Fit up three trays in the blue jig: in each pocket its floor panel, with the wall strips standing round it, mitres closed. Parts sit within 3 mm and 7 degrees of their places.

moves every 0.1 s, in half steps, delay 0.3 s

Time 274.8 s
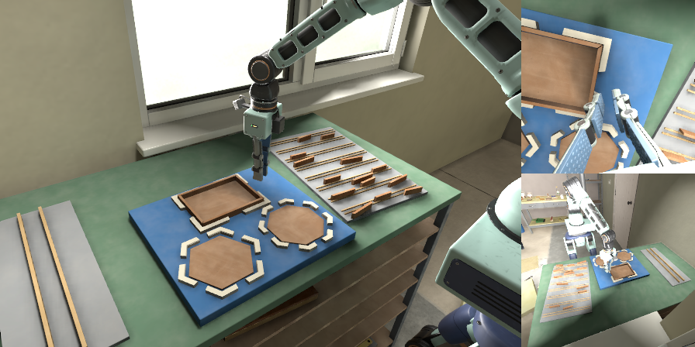C534 R506632454500600500541500591017e568511422

R605502567500466500500
R605504567500466500500
R604508565500466498500
R607512567502466498500
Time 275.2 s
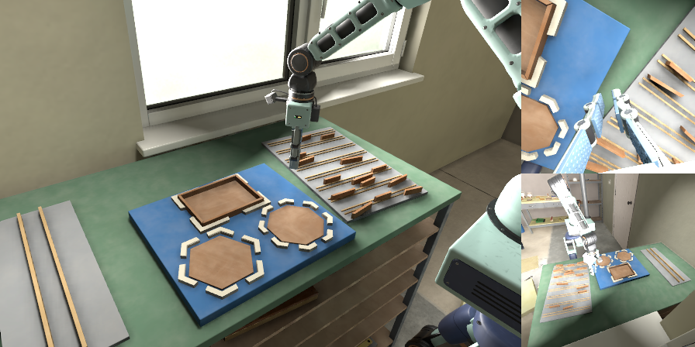C534 R527632467501600500518500598017e585508430

R605514567502466500500
R605518567500466500500
R598520563500468500500
R588520556500472500500e561532519
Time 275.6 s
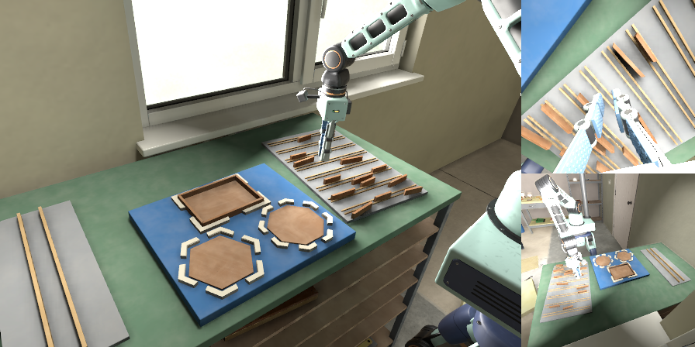C534 R553634484500600500489500599017e601509436

R563514539502480498500e541526512
R537510523502488498500
R514504511
R505500503
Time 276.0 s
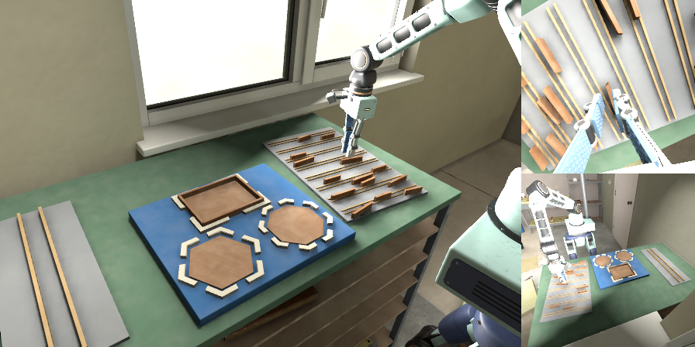C534 R574638497500600500467500595017e616516440

hold
hold
R500514500500498500500
R500526498
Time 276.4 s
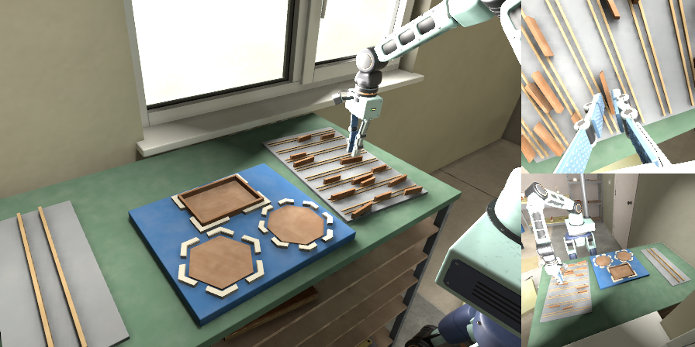C534 R577639499500600500464500593017e619518441

R500528498
R500520500498500500483
R500510500
hold
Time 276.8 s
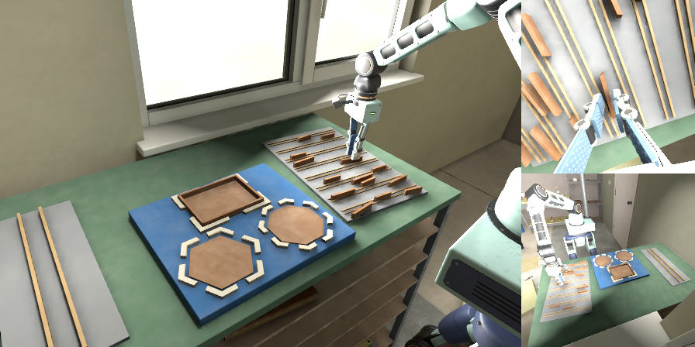C534 R577642499500600500463500593017e619520442

hold
hold
hold
R500498500
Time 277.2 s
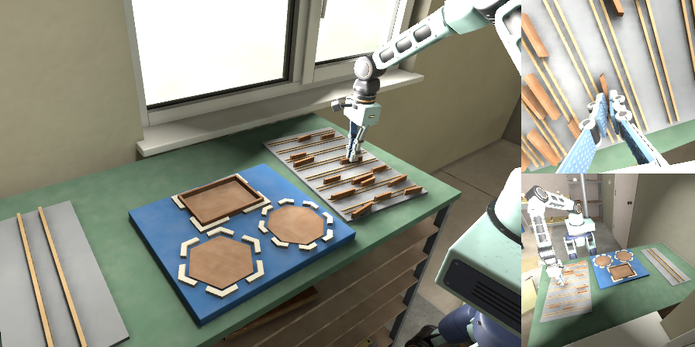C534 R577644499500600499463501593006e619522443

R500492500
R500482500
R500466500
R497454496500504500500
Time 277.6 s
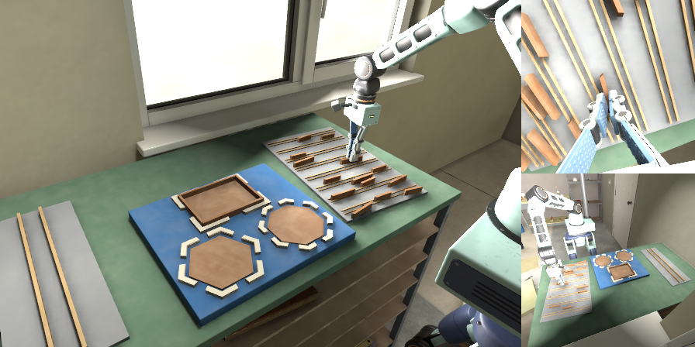C534 R577644499500600499463501593005e619521443

R486454478500514500500
R474460458500526500500
R457474437500540500500
R446488419498552500500
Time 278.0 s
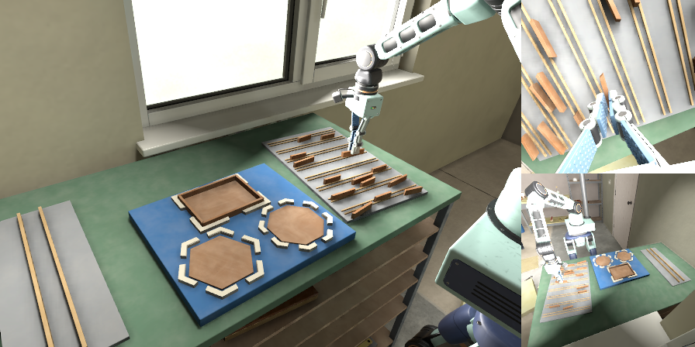C534 R576636498500600500466500594005e619517441

R437494404498562500500
R434496401500566500500
R434496399500566500500e439458459
R434496399498566500500
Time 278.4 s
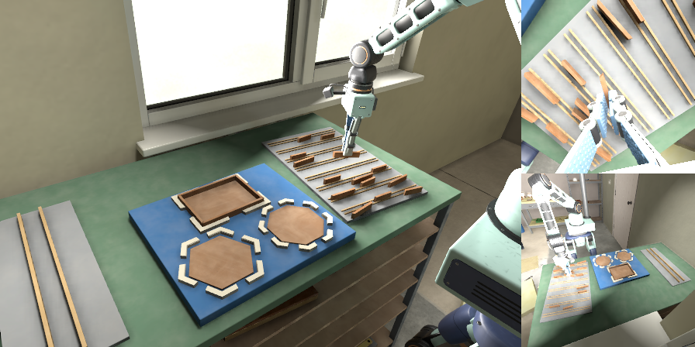C534 R566631483500600500498500600005e613506434

R434496401496566501500
R432496399498566500500
R434496399498566500500
R434496401498566500500
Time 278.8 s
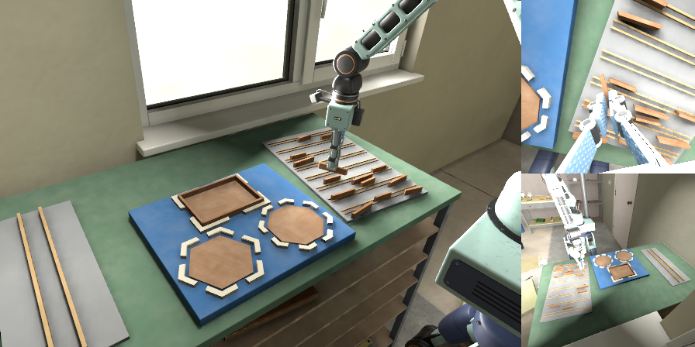C534 R552630461500600500547500588005e599496424

R434498401498566500500
R434498399500566500500
R434498401500566500500
R434500399498568500500
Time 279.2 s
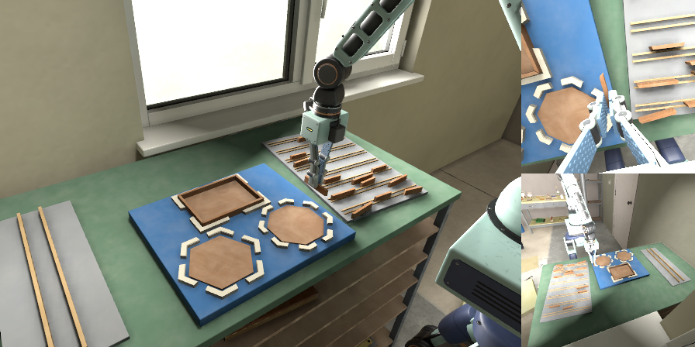C534 R537629438500600499584500555005e584490412

R434502401498566502500e449500439
R434504401500564502500e451502436
R434506399500566500500e448508433
R432508399498566500500
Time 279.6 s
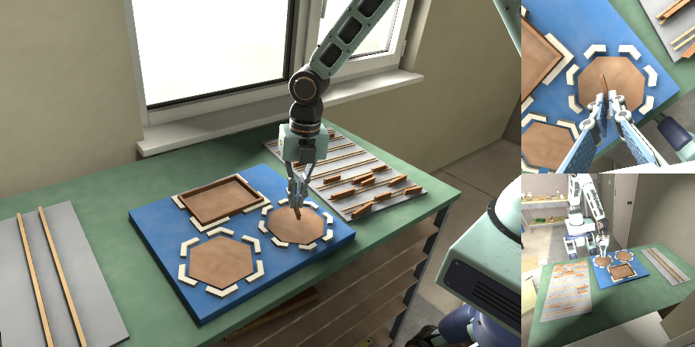C534 R523629416500600499600500507005e570488398

R432510399498566502500
R436512402500564502500
R441512407500560500500
R448510420498552500500
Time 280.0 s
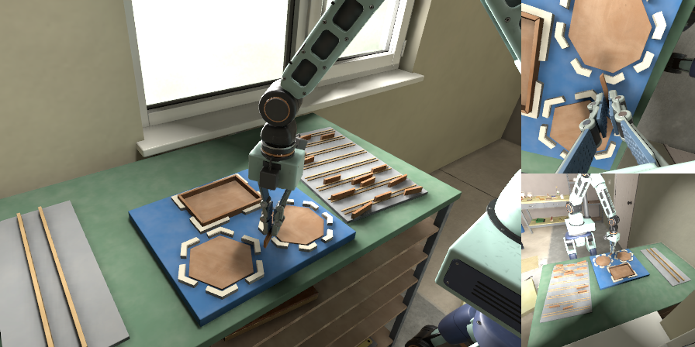C534 R508631394500600499591499459005e559489383

R462508442498538502500
R477506466500524502500
R489502484
hold
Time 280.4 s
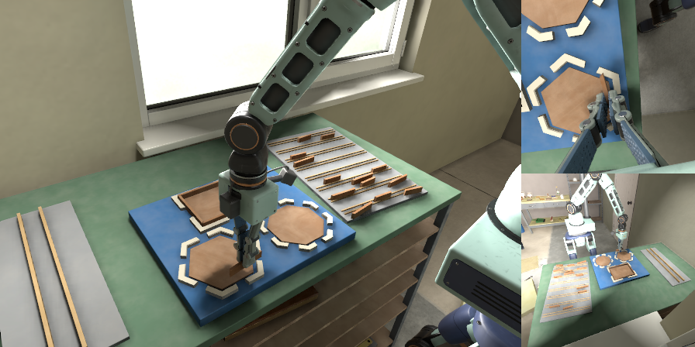C534 R497633376501600499568499427005e550494367

R500500502
R500500502500502500500
hold
R500500500500500500500
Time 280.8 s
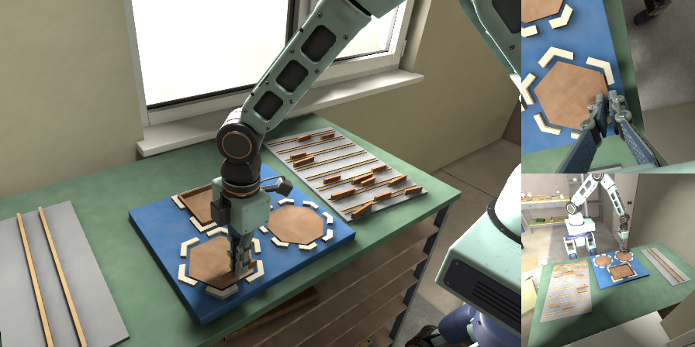C534 R494634371500600500560500420005e548496363

hold
R500506502500500498500
R501510504501500496500
R501516504
R500518500
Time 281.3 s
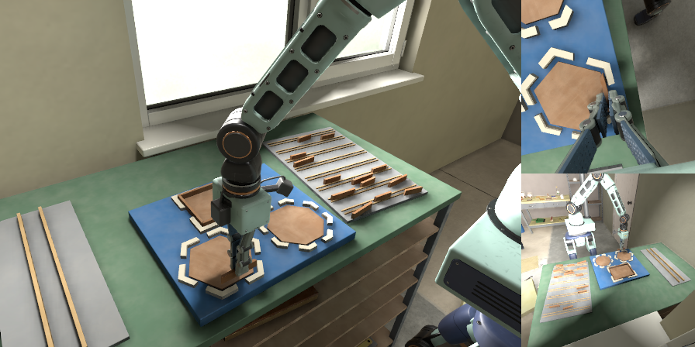C534 R494634371500600500559500420005e548496363

R500518500
R500516500
R502510498
R503504495
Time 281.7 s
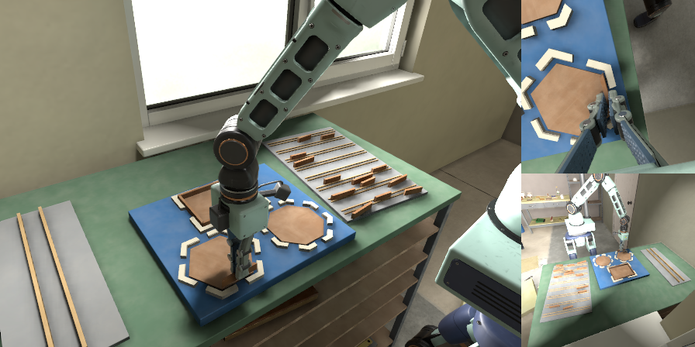C534 R494638372502600500559499420005e546498362

R502504498
R500506500
R500506500
R500504500
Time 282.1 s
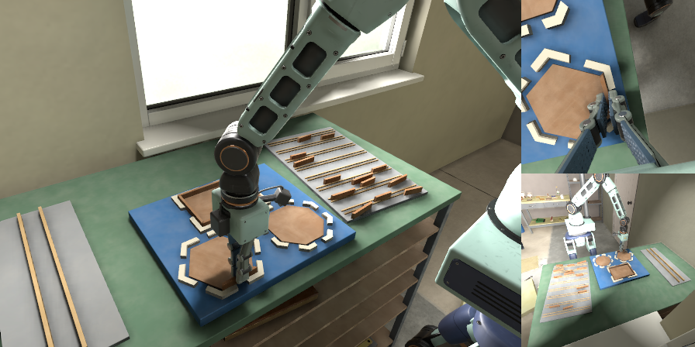C534 R494639371502600500559499420005e545499362

hold
R500502500
hold
hold
R500502500500500500511
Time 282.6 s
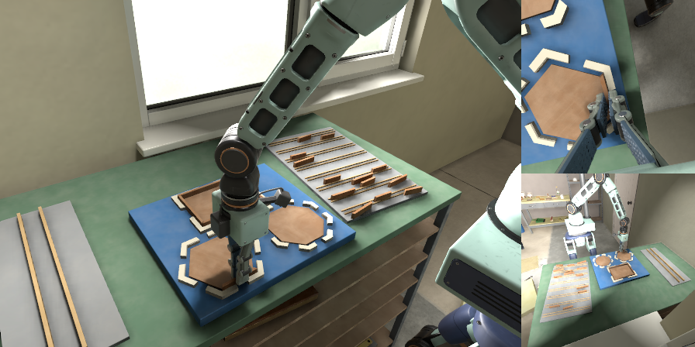C534 R494641371502600500559499420005e545500363

hold
hold
hold
R500496500
R500492500
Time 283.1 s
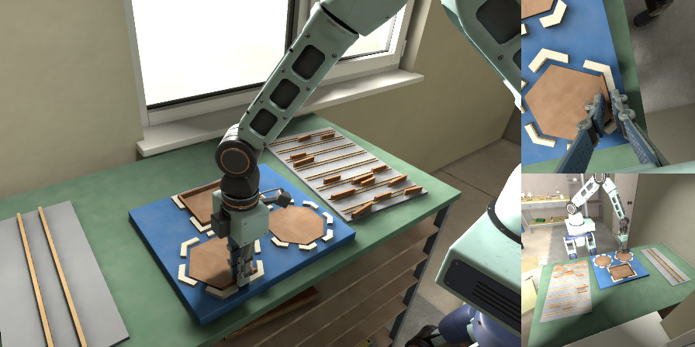C534 R494641371501600500559499420013e544500363

R502484502
R505474505
R520472517
R539476531500498498500
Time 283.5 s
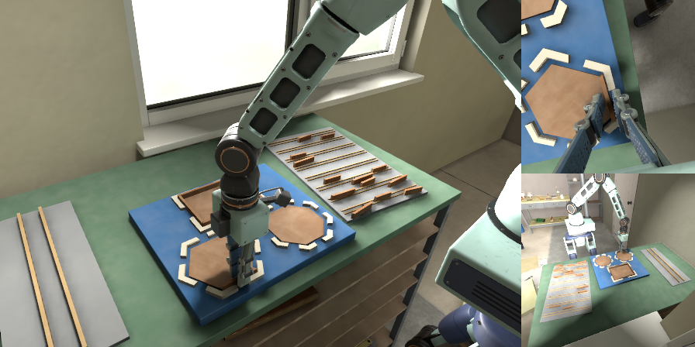C534 R494640371501600500559499420017e545499363

R558482548e534468536
R575490563500498500500
R587494573
R592496574500498500500
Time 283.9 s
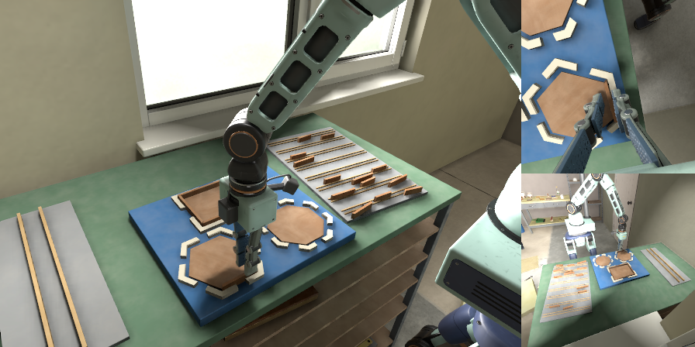C534 R497635374501600500560499420017e549494364

R590496574
R590496574500498500500
R592496574
R592498574500498498500
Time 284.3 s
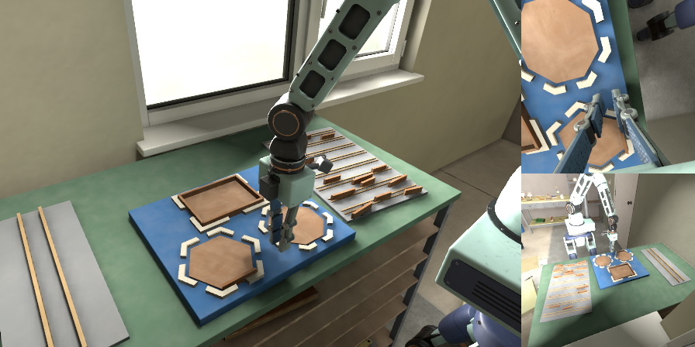C534 R514633388501600500561499421017e559487375

R590502574500496498500
R590506574
R590512574502498500500
R589518572
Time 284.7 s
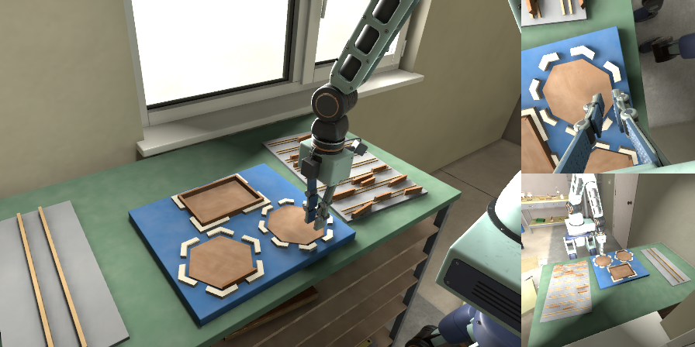C534 R537632407500600499562499422017e569483386

R583520570500498498500
R577522562500498498500
R561518549
R539514531
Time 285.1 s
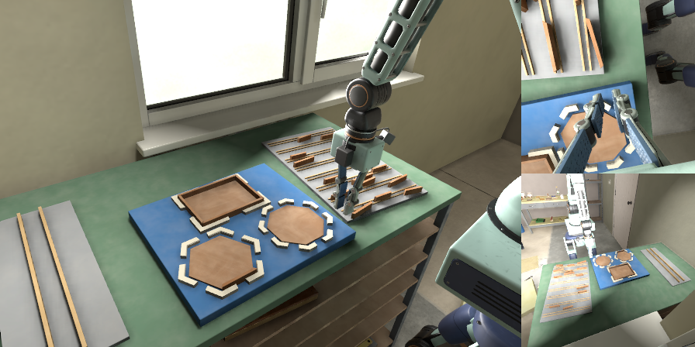C534 R554634421500600499564500423017e579483398

R520508517
R507502507
R502500502
hold
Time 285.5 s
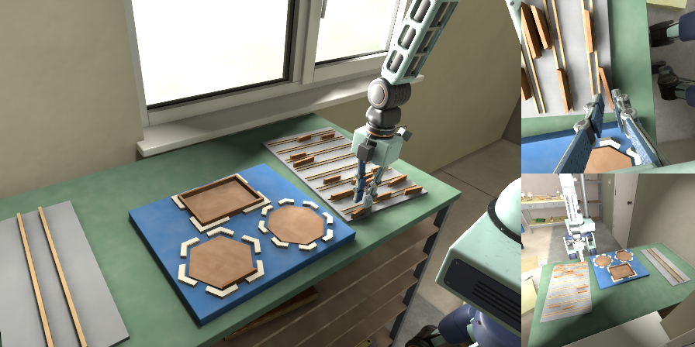C534 R570638434500600499564499424017e586486408

hold
hold
R500514498
R500528498500498502500
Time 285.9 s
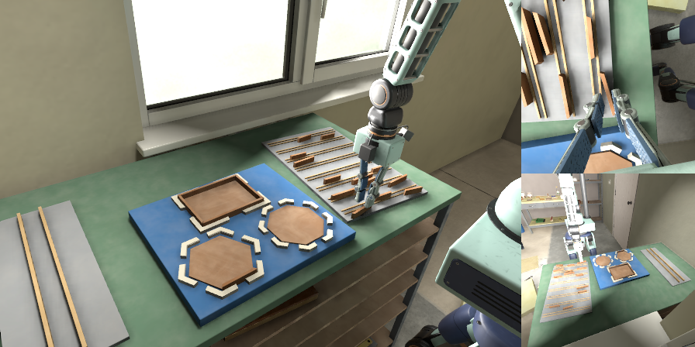C534 R571639435500600499564499423017e586487409

R500526500
R500518500500500500483
R500508500
R500504500
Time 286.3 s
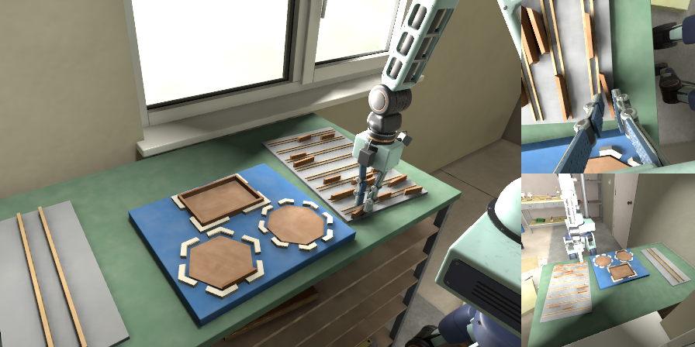C534 R571643435500600499565500424017e585489411

hold
hold
hold
R500498500
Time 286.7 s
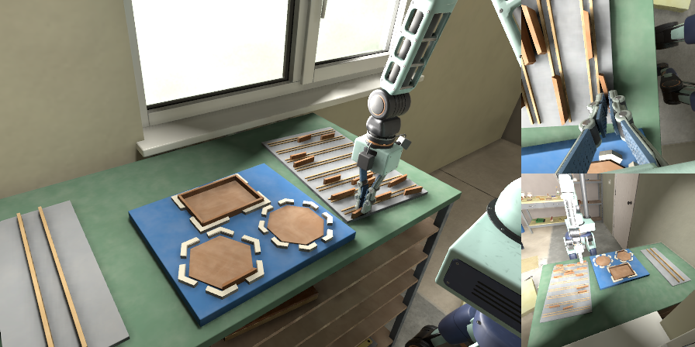C534 R571644435500600499565500424006e584490413

R500492500
R500482500
R500466498e520476478
R493452495500496500500
